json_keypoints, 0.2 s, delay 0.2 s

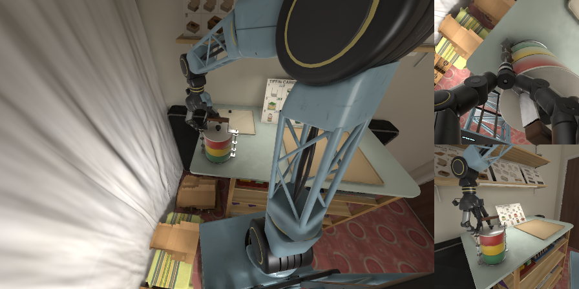R 589 170 222, -1 0 -100, 39 -92 0, 20, tips 0 -24 176, 30 100 175, 0 20 177, -30 100 175. Base. Camera 17 189 696, 66 -12 -74, -18 -98 0
{"arm": {"points": [589.9, 170.3, 341.6, 581.0, 188.9, 221.7, 596.6, 151.8, 221.5], "thumb": [0.0, -24.0, 175.6], "index": [30.3, 99.7, 174.8], "middle": [0.0, 19.6, 177.0], "ring": [-30.3, 99.6, 174.7]}, "base": [0.0, 0.0, 0.000]}

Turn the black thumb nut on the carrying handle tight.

{"arm": {"points": [590.9, 171.3, 342.6, 585.9, 182.3, 222.5, 597.9, 159.7, 222.7], "thumb": [0.0, -23.0, 175.6], "index": [30.3, 99.3, 175.0], "middle": [0.0, 17.6, 177.0], "ring": [-30.3, 99.1, 175.0]}}
